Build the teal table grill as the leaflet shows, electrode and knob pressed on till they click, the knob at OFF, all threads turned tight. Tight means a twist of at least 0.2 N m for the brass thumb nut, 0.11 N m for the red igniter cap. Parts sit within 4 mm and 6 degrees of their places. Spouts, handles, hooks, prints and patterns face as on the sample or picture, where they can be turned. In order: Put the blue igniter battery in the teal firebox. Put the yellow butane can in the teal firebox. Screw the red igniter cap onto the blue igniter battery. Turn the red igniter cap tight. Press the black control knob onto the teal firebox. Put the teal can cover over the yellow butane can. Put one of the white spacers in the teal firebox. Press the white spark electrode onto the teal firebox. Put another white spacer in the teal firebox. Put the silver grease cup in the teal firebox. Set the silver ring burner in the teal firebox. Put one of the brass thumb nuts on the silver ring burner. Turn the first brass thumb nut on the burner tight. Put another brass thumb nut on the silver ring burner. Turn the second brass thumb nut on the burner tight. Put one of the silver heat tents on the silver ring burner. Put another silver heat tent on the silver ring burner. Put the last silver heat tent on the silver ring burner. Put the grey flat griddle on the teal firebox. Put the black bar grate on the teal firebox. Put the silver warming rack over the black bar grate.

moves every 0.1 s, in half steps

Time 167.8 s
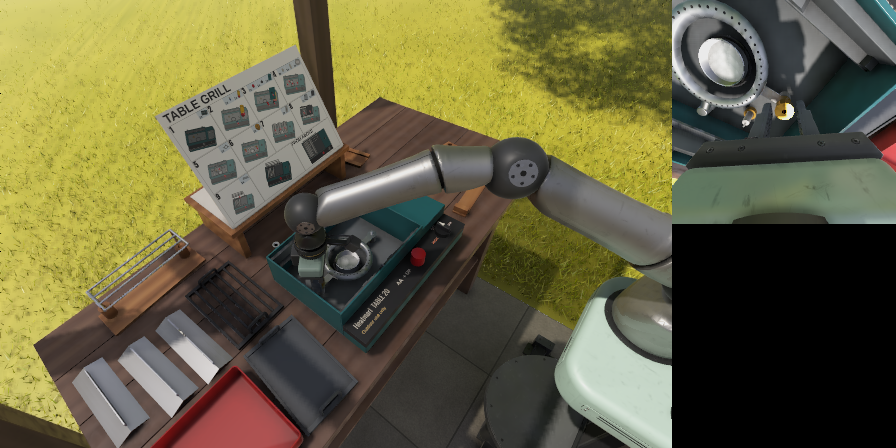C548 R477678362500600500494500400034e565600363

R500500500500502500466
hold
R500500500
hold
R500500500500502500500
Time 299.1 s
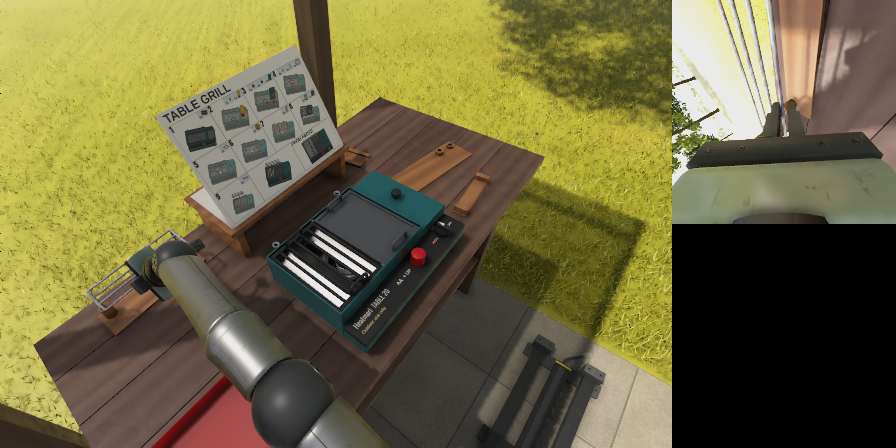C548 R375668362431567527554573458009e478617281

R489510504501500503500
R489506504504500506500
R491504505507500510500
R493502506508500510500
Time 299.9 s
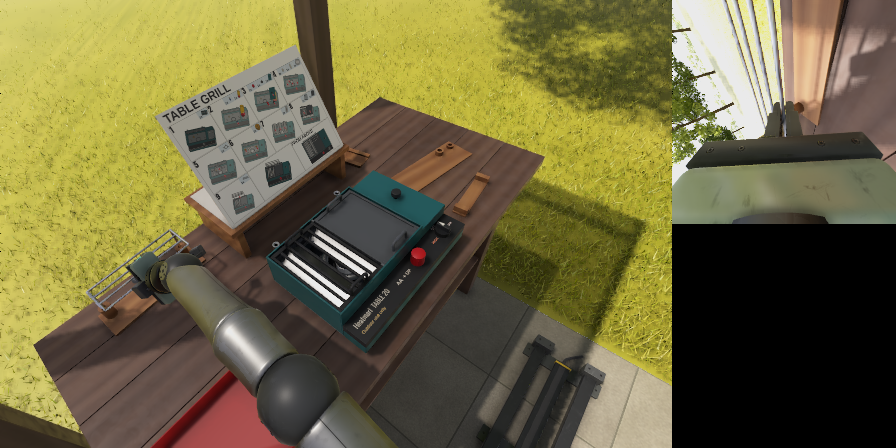C548 R372670363423555532545582465005e480615282

R500498500502500505495
R500498500503500503500
hold
hold
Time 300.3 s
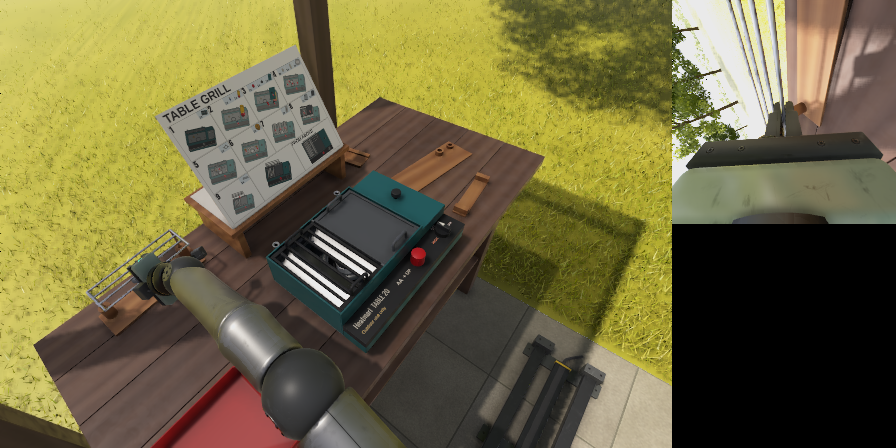C548 R372669363422553533543584467004e481614283

hold
hold
R500484500
R501468498
R501454498
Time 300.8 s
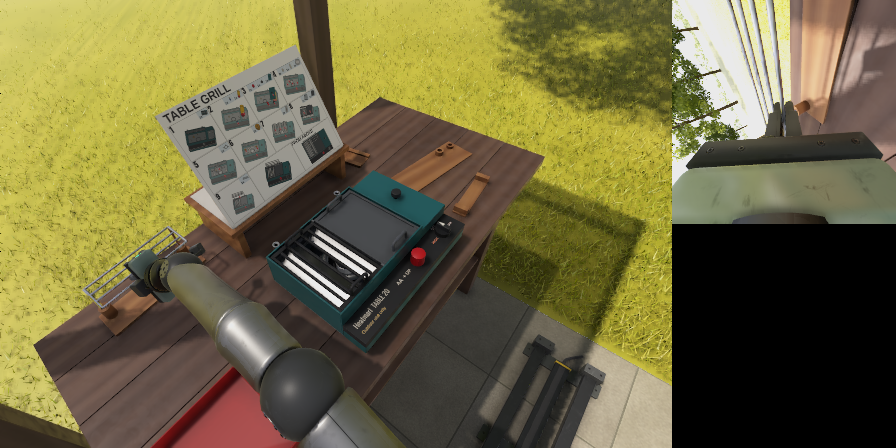C548 R372665363422553533543584467004e481612282

R503454499
R503462499
R503470499
R500484500
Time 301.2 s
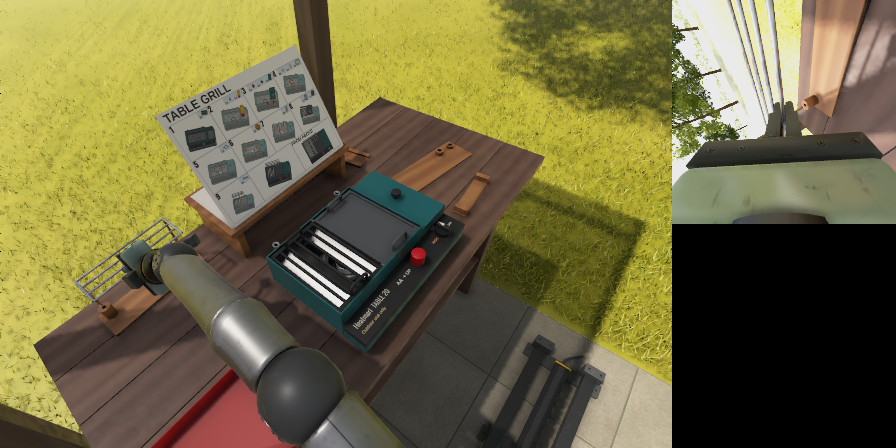C548 R373658363422553533543584467004e481608281

hold
hold
hold
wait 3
R507482494
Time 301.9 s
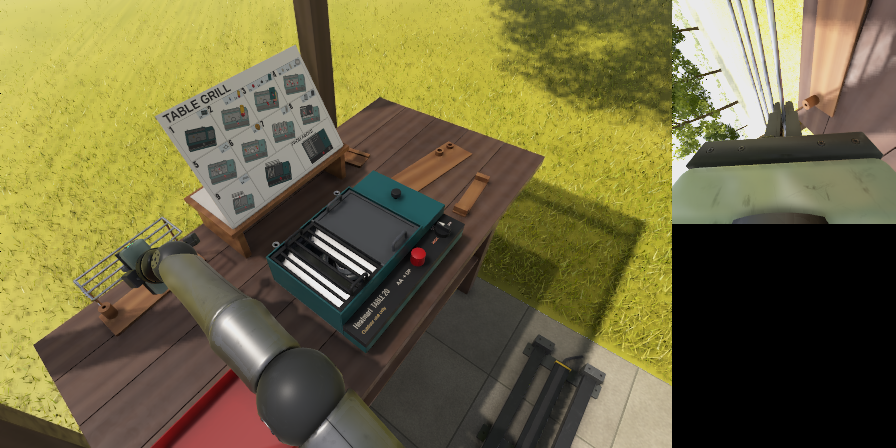C548 R373657363422553533543584467004e481608281

R516462490e511456485
R531438479e521426477
R547426473500502500500
R570414470498502499500
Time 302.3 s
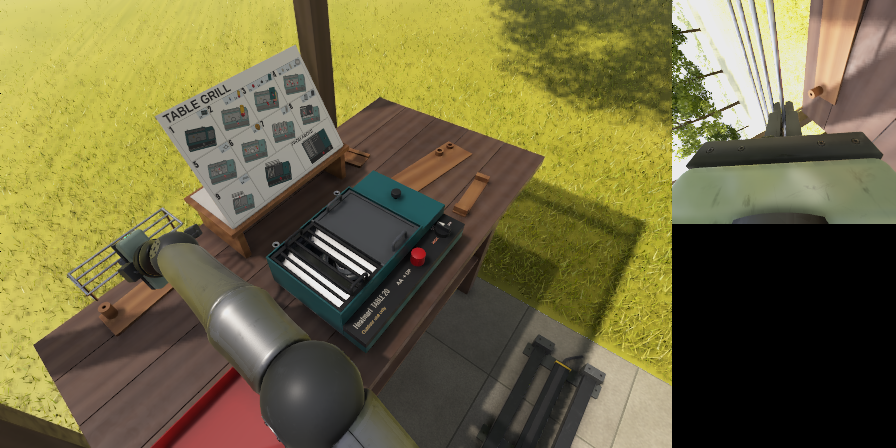C548 R381643358422553534542584466004e486593276

R587418473499502497500
R602430483499502497500
R614444490499502497500
R624464503499502497500
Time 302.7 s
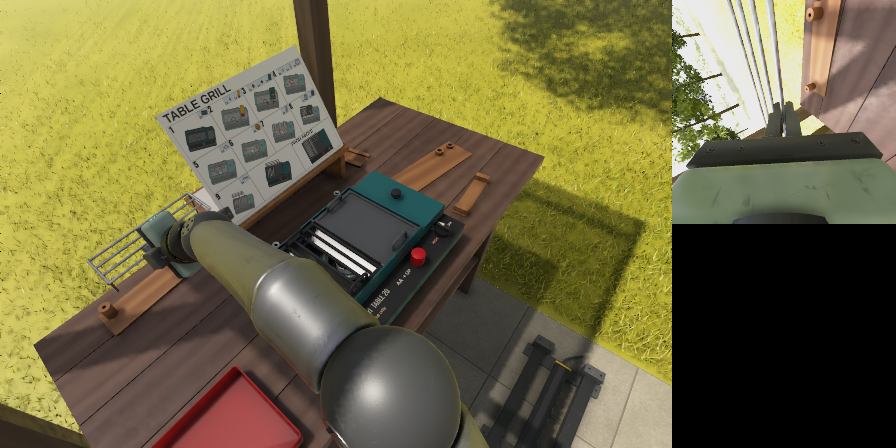C548 R404629354424554535543583465004e503571269

R627480511499502497500
R627490520497502497500
R626492527
R623496538498502499500
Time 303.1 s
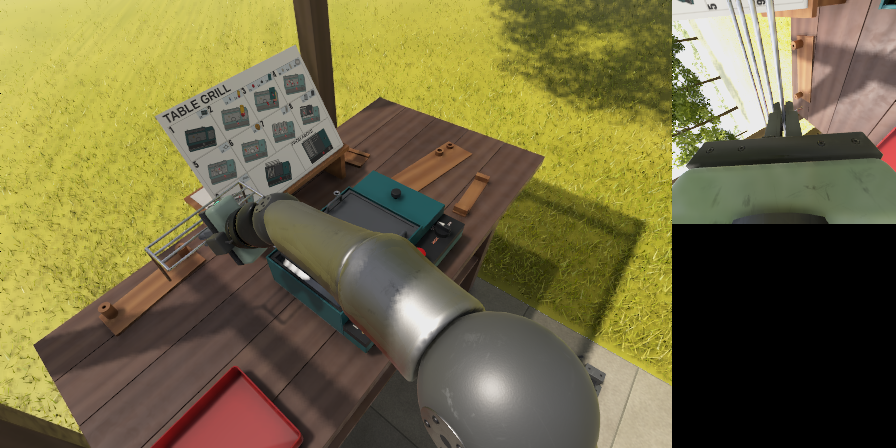C548 R432627358425556536544582463004e520561266

R621496548498502499500
R616494559499502497500
R610494567
R602498579501502498500
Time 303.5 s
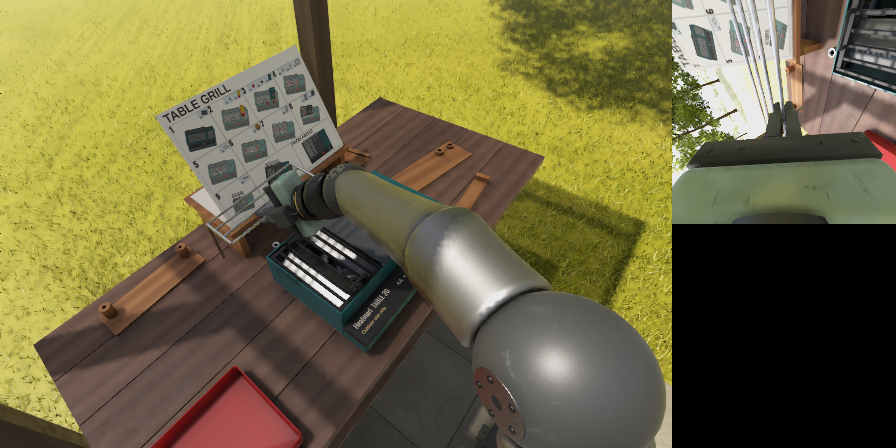C548 R457626370426557536544581462004e529560269

R595502587498504499500
R582516581
R567534565
R544546544
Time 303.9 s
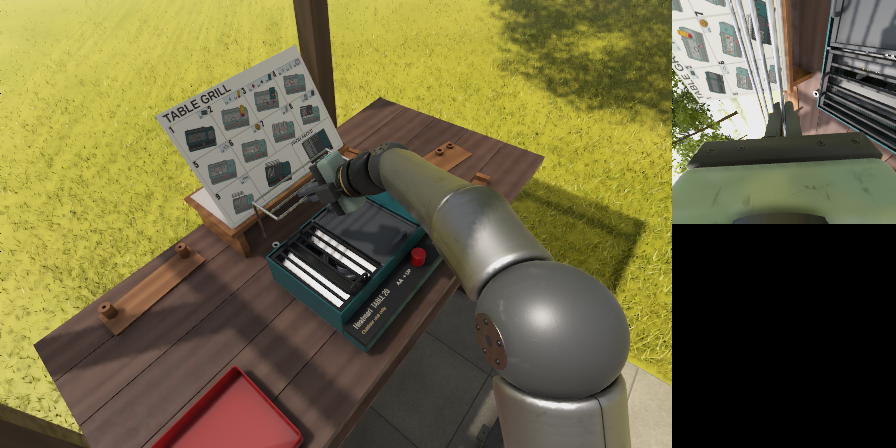C548 R474631386427558536544580460004e534567280

R524548524
R511538509
R505526502
R501512498
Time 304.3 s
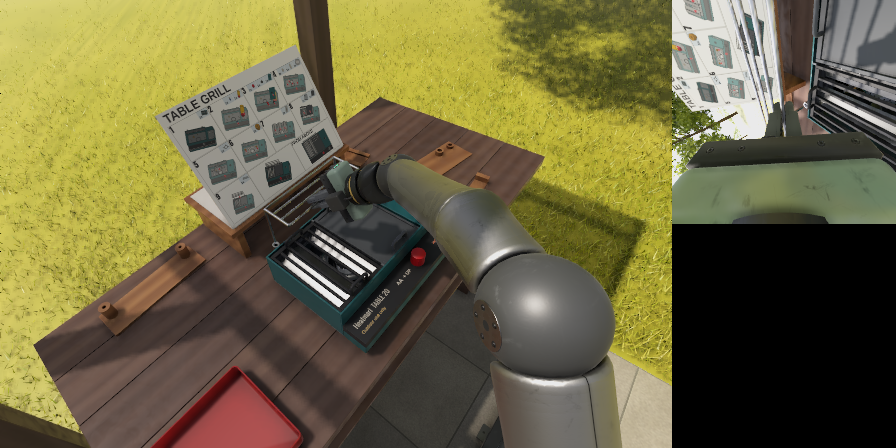C548 R476638388427558537544580460004e536571284

hold
hold
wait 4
R499508502
R501516503
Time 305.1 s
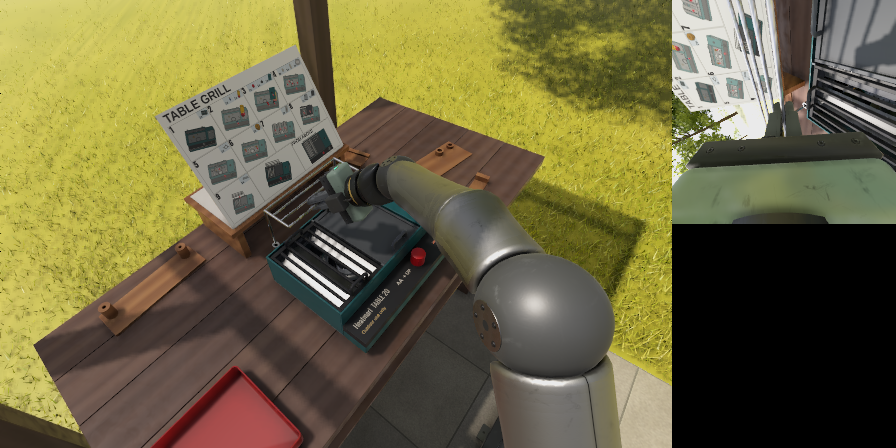C548 R476639388427558537544580460004e536571284

R502518501
R503514499
hold
R500502500501502498500
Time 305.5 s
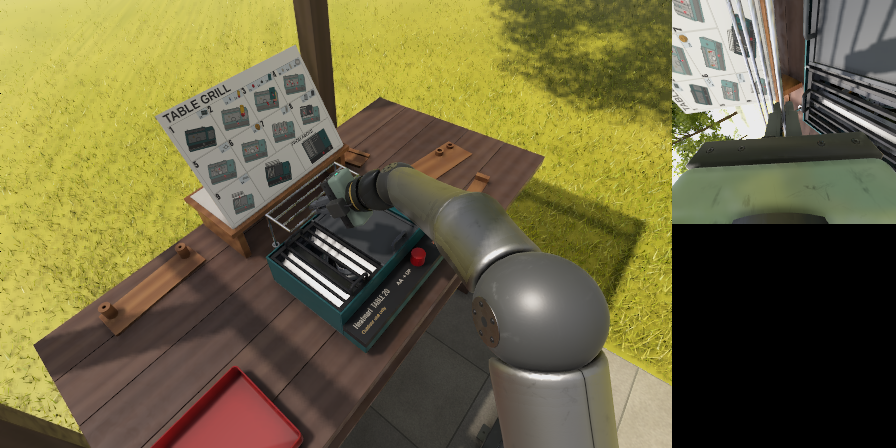C548 R476643388427558537544580460004e536572285

R500498500
hold
hold
hold
R502508501
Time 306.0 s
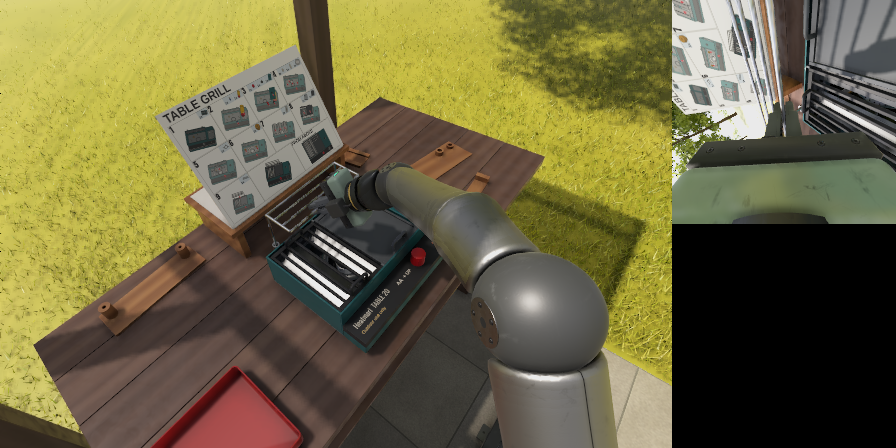C548 R476643388428558537544580460004e536572285

R502518501
R500524500
R500524500
R500522500
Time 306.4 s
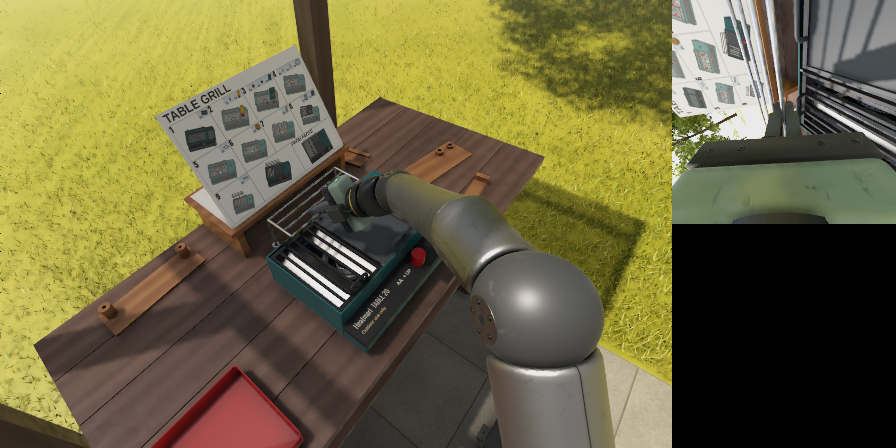C548 R477647388428558537544580460004e536574287

R501518498
R499512497e494504504
R500508500
hold
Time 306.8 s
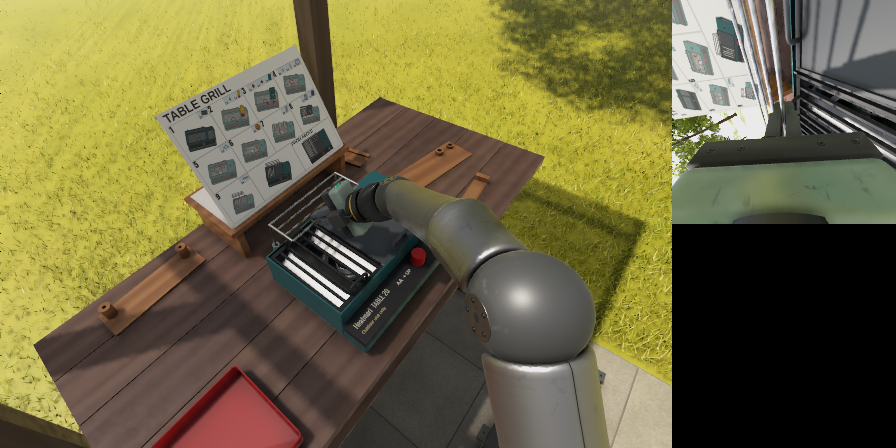C548 R476651388428559537545580460004e535575288

hold
R500500500500500500510
R500500500500500500504
hold
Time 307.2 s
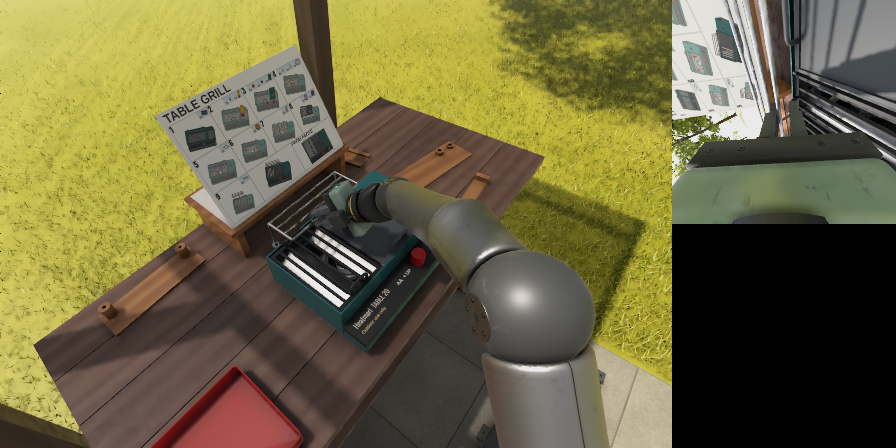C548 R477651388428559537545580460014e535575288

R501502498497500497500
R503502497493500492500
R504504495491500491500
R507504494490500489504
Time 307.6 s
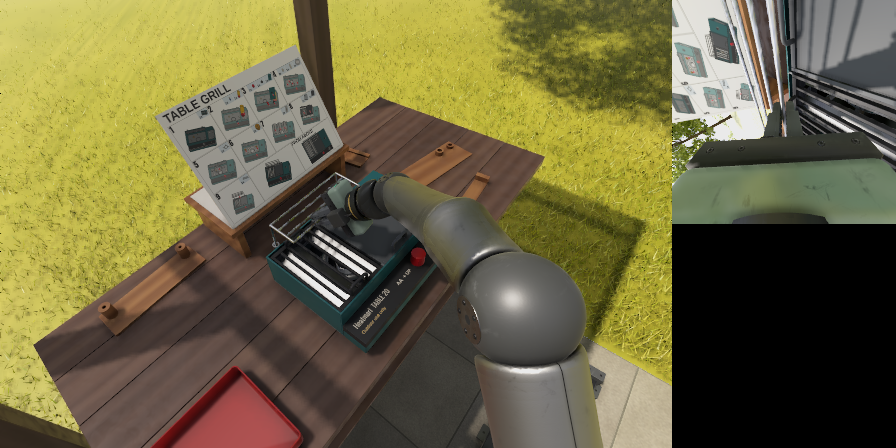C548 R477651388431563535548576457006e533575287

R510502493490500489500
R510496492492500490500
R517488492494500493500
R519480491497500497500
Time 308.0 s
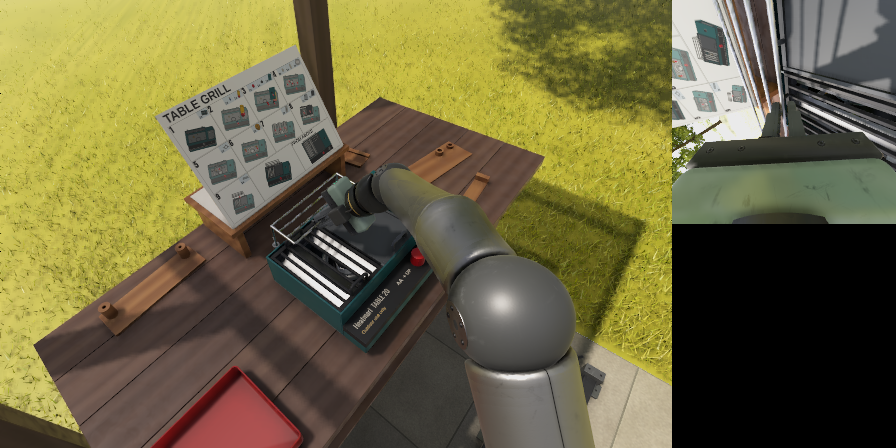C548 R480650386436570530554570452010e531574286

R525476489
R525472489
R516482494
hold
